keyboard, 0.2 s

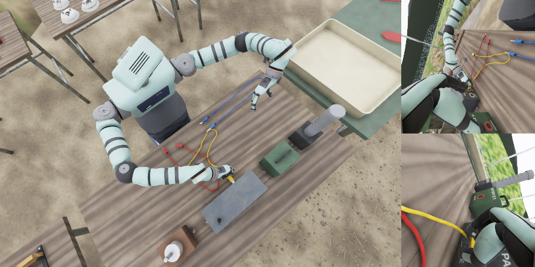R 51 899 114, 31 91 -28, 86 -14 49, 0, tips 14 29 90, 16 44 92, 6 37 56. L 197 691 398, 21 94 -27, 79 0 61, 81, tips 13 10 103, 18 -89 104, 3 -90 105. Base. Camera 944, -9 93 35, 100 10 0

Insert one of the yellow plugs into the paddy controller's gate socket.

R> d3 f1 s4 thumb 0 1 -1 index 0 -1 0 middle 0 0 -1
